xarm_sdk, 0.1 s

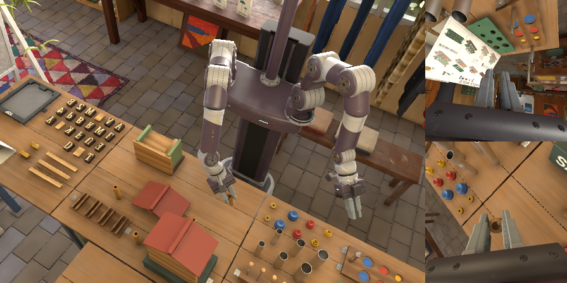R 474 96 186, 4 51 -86, 82 -51 -27, 23. L 348 525 281, 50 58 -65, -76 65 1, 14. Base. Camera 1073 272 1352, -55 -25 -80, -49 87 6
right.set_servo_cartesian([473.5, 95.5, 185.6, -162.8, -25.8, 50.2])
right.set_gripper_position(205)
left.set_servo_cartesian([347.6, 524.8, 281.4, 179.5, 49.8, -131.1])
left.set_gripper_position(125)
base.move(0.0, 0.0, 0.0)

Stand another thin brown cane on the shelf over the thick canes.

right.set_servo_cartesian([438.0, 41.2, 201.5, -150.7, -16.5, 30.1])
right.set_gripper_position(128)
left.set_servo_cartesian([347.6, 525.0, 281.4, 179.5, 49.8, -131.1])
base.move(-0.1, 0.0, 0.0)
